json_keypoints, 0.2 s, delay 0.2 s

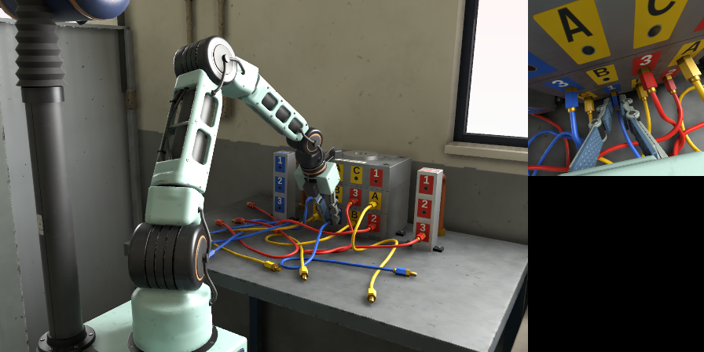R 671 33 57, 55 0 -84, 0 -100 0, 17. Base. Camera -515 -555 474, 81 55 -23, 56 -83 0
{"arm": {"points": [605.6, 32.8, 157.2, 671.1, 51.3, 56.7, 671.1, 14.6, 56.7]}, "base": [0.0, 0.0, 0.000]}

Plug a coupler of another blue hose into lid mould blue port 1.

{"arm": {"points": [629.9, 32.7, 156.9, 697.0, 42.6, 57.4, 697.0, 22.6, 57.5]}, "base": [-0.2, 0.0, 0.000]}
